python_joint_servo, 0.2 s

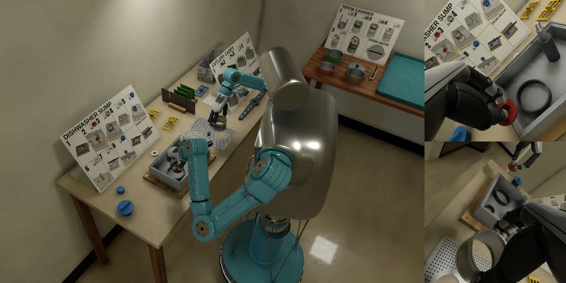R joints 12 51 -3 130 78 -84 -28, 360 -240 132, 0 0 -100, 39 92 0, 65, tips 15 2 125, 24 83 125, 6 83 126. L joints 39 23 -38 129 24 -102 34, 439 102 148, 0 0 -100, -95 32 0, 1, tips 16 -39 124, 24 -56 125, 6 -55 125. Torso joints 307. Base. Camera 82 958 1241, 17 -68 -71, -96 -28 4
right.servo_j([0.218, 0.888, -0.060, 2.270, 1.365, -1.459, -0.486])
right.gripper.move(0.065)
right.move_thumb(0.015, 0.002, 0.125)
right.move_index(0.024, 0.083, 0.125)
right.move_middle(0.006, 0.083, 0.126)
left.servo_j([0.676, 0.405, -0.667, 2.258, 0.420, -1.784, 0.599])
left.gripper.move(0.001)
left.move_thumb(0.016, -0.039, 0.124)
left.move_index(0.024, -0.056, 0.125)
left.move_middle(0.006, -0.055, 0.125)
torso.move(0.307)
base.move(0.000, 0.000, 0.000)

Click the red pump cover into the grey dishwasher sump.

right.servo_j([0.218, 0.889, -0.058, 2.271, 1.367, -1.458, -0.486])
right.gripper.move(0.050)
right.move_thumb(0.015, 0.015, 0.126)
right.move_index(0.023, 0.077, 0.125)
right.move_middle(0.006, 0.077, 0.125)
left.servo_j([0.711, 0.255, -0.826, 2.184, 0.271, -1.817, 0.693])
left.gripper.move(0.000)
left.move_thumb(0.016, -0.052, 0.120)
left.move_index(0.023, -0.051, 0.123)
left.move_middle(0.006, -0.048, 0.122)
